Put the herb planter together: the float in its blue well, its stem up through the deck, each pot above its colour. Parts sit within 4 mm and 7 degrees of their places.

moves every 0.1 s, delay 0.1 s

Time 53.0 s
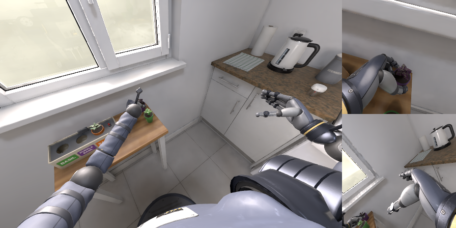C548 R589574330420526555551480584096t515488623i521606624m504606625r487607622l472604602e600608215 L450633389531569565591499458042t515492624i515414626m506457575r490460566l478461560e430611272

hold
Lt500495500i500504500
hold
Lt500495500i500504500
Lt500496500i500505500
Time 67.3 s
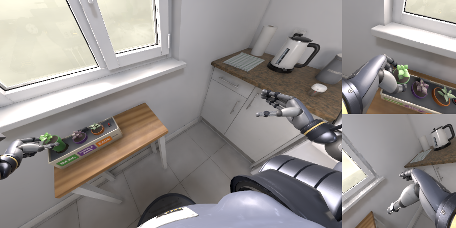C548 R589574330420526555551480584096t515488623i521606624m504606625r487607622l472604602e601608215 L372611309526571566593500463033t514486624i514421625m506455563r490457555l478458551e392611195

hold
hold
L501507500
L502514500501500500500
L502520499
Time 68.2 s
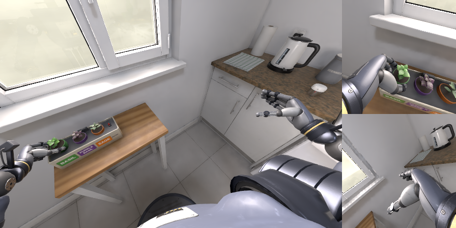C548 R589574330420526555551480584096t515488623i521606624m504606625r487607622l472604602e601608215 L373621309526570566593500463033t514486624i514421625m506455563r490457555l478458551e397615192

L500506500
L500503500
hold
hold
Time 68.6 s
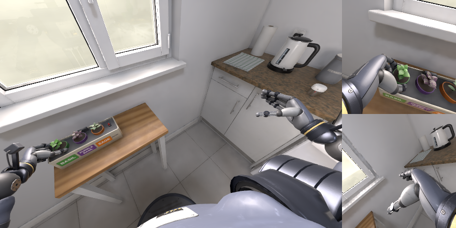C548 R589574330420526555551480584096t515488623i521606624m504606625r487607622l472604602e601608215 L373624309526570566593500463033t514486624i514421625m506455563r490457555l478458551e399616192

hold
Lt500492499i501508499
L500498499t499500500i500501500
L500497499t500502500i500498500
L499496498t501503500i500497500
L498492495t501503500i500496500e495494495
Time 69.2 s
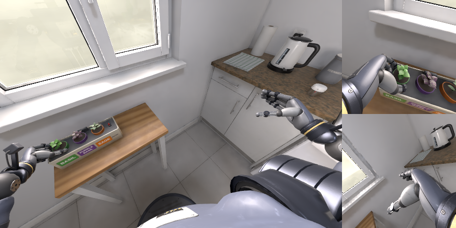C548 R589574330420526555551480584096t515488623i521606624m504606625r487607622l472604602e601608215 L373624309526570566593500463036t514488624i514419625m506455563r490457555l478458551e399615192

L497487490t500507500i500493500m500501503r500501502l500501501e493490490
L495479481t500507500i500492500m500500506r501504504l501503503
L495474472m500500506r500501505l501503504
L495473464i501498500m500500506r500501503l501501506
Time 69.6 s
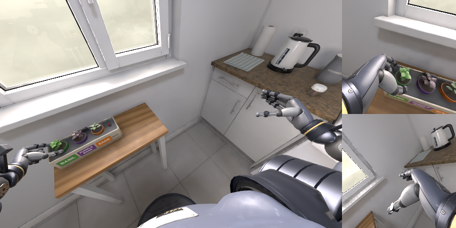C548 R589574330420526555551480584096t515488623i521606624m504606625r487607622l472604602e601608215 L371618304526570567593500463046t514495624i514412626m506456566r490458557l478459552e396612187

L496475460m500501505r500499505l500500505
L496478462
L497482468m500500502l500500502
L497486477r500500502
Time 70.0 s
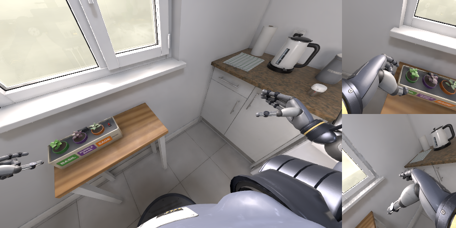C548 R589574330420526555551480584096t515488623i521606624m504606625r487607622l472604602e600608215 L369607288526570567593501463049t515497624i515410626m506457573r490459563l478461558e399606174

L498490484m500500501
L499494490r500501501
L499496494r500501501
L499497496
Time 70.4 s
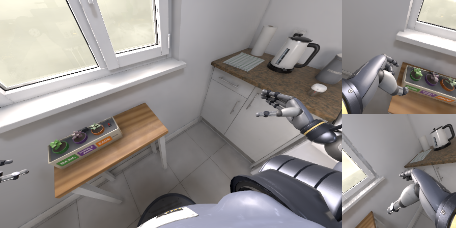C548 R589574330420526555551480584096t515488623i521606624m504606625r487607622l472604602e601608215 L369603280526570566593500463049t514497624i515410626m506457574r490459565l478461559e402604169

hold
hold
hold
hold
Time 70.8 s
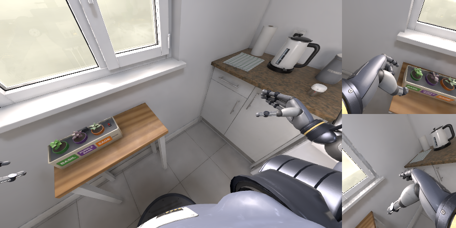C548 R589574330420526555551480584096t515488623i521606624m504606625r487607622l472604602e601608215 L368602279526570566593500463049t514497624i515410626m506457574r490460566l478461559e402604169

hold
hold
hold
hold
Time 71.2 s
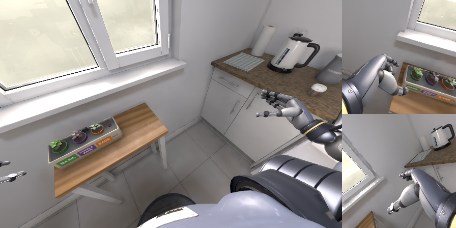C548 R589574330420526555551480584096t515488623i521606624m504606625r487607622l472604602e601608215 L368602279526570566593500463049t514497624i515410626m506457574r490460566l478461559e402604169

hold
hold
hold
hold
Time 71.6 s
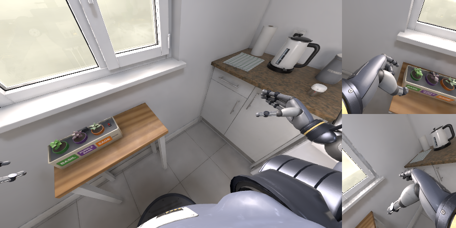C548 R589574330420526555551480584096t515488623i521606624m504606625r487607622l472604602e601608215 L368602279526570566593500463049t514497624i515410626m506457574r490460566l478461559e402604169

done
